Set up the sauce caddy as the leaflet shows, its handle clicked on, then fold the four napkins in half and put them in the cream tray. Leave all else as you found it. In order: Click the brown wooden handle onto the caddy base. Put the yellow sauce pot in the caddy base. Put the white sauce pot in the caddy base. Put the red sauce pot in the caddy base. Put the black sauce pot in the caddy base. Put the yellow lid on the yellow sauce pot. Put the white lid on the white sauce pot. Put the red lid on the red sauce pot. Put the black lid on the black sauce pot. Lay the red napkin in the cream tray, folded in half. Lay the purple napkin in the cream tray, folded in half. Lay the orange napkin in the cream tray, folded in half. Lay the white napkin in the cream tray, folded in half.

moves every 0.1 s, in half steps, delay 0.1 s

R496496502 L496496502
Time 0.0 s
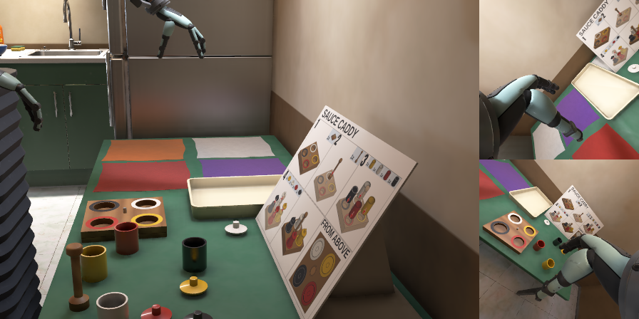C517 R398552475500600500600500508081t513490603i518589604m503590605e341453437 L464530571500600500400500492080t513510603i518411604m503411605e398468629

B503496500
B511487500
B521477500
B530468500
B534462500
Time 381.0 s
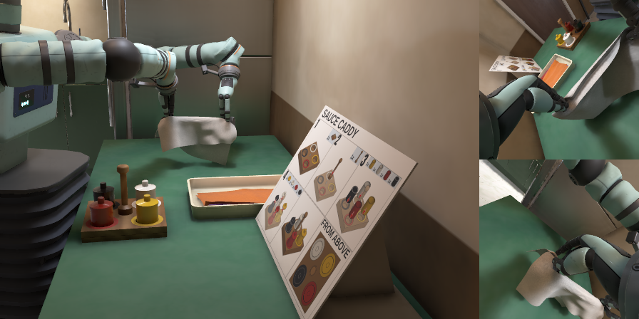C517 R448580625501599514510486599000t517546599i518571607m505536604e436528524 L490580627501600504499496600000t509462605i517463604m503453606e424544673

R496492533518500500500e492502520 L495492549508494498500
R496494533518500500500e493522517 L495490549507494501500
R495496527517500499500e496536511 L496494544507494501500
R496498520517500499500e497534504 L496498533506496499500
R497508499513500498500e503518492 L497506508
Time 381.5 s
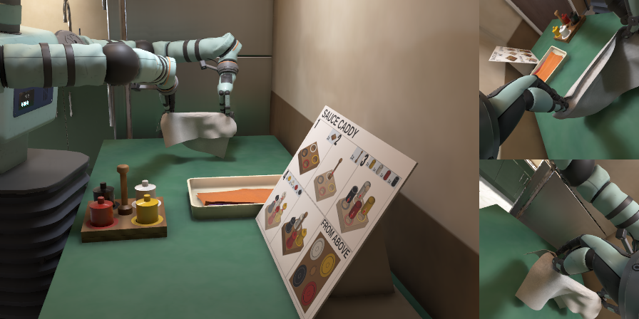C517 R448580634501595530509470595000t517546599i518571607m505536604e435532527 L489580639501600510494490599000t509462605i517462604m503453606e420540676

R496518478 L499514483504498498500
R497526466 L499522465
R499530465498500501500e508522474 L499526456500502500500
R498532468494500501500e506524484 L499530456
R496532473491500500500e504518489 L501532460500504500500
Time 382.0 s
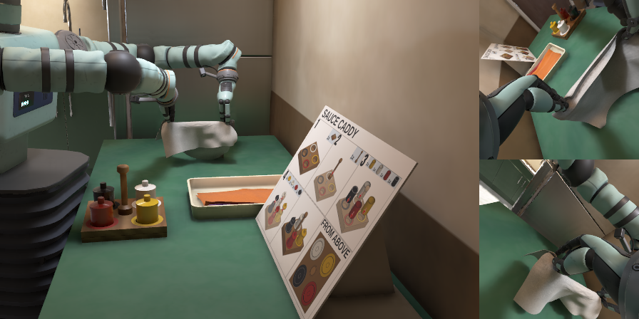C517 R448588627501595530509470595000t517546599i518571607m505536604e437535521 L489587631501599511494489599000t509462605i517463604m503453606e422545674

R498530477491500500500 L501530464500504500500
R499524480492500502500 L500526467500504500500
R497520484494500501500 L498522472
R498516486495500498500 L498516477500502500500
R497510488 L498510481
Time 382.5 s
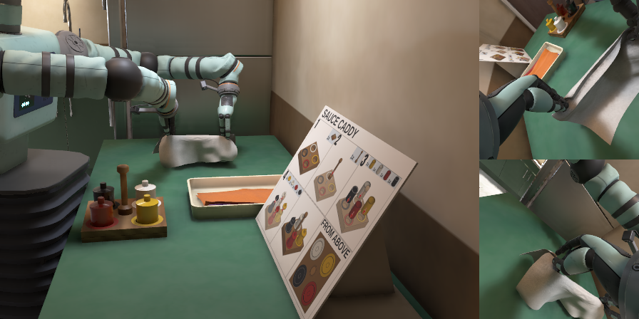C517 R449596622501597523509477597000t517546599i518571607m505536604e437538519 L490595623500599511498489599000t509462605i517463604m503453606e425550671

R496506491498502501500 L498506487500502500500
R496502495
L496498497
hold
hold
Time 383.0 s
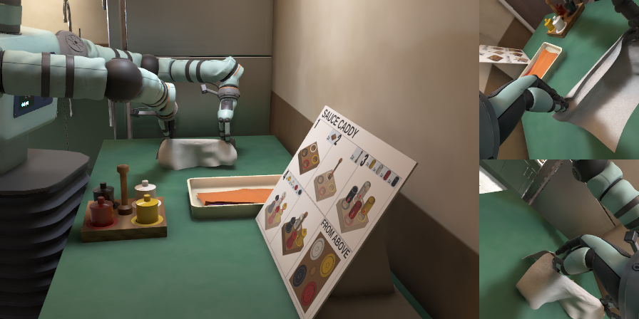C517 R449597621501597523510477597000t517546599i518571607m505536604e437538519 L490596622501599511498489599000t509462605i517463604m503453606e426551670

hold
hold
hold
R496496495
hold
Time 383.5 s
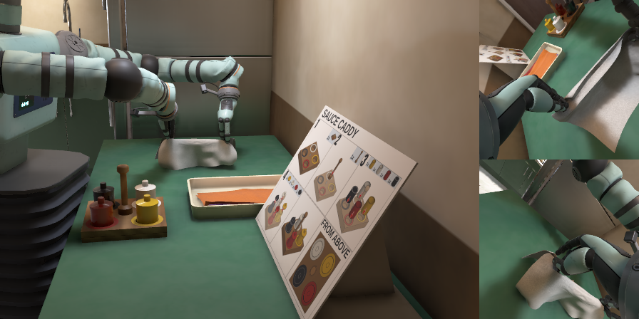C517 R449597621501597523510477597000t517546599i518571607m505536604e438538519 L490596622501599511498489599000t509462605i517463604m503453606e426551670

hold
hold
hold
hold
hold
